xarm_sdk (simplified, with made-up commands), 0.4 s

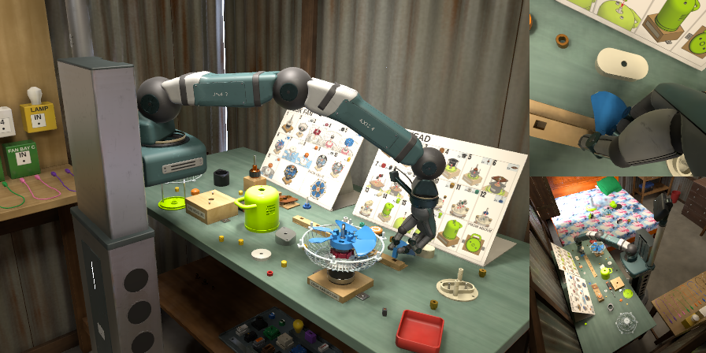R 441 -491 42, -56 21 -80, 75 -28 -60, 0, tips 43 35 123, 20 42 117, 5 40 64. Base. Camera -470 -1103 615, 58 74 -33, 79 -62 0
arm.set_servo_cartesian([440.9, -490.9, 42.4, -143.0, 0.0, 69.1])
arm.set_gripper_position(0)
arm.move_thumb(42.9, 34.8, 123.3)
arm.move_index(20.3, 42.0, 116.5)
arm.move_middle(5.5, 40.4, 64.1)
base.move(0.0, 0.0, 0.0)

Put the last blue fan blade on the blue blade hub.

arm.set_servo_cartesian([441.0, -491.1, 65.0, -142.9, -0.1, 69.1])
arm.move_thumb(39.7, 36.2, 123.5)
arm.move_index(20.2, 41.5, 115.6)
arm.move_middle(5.5, 39.8, 64.0)
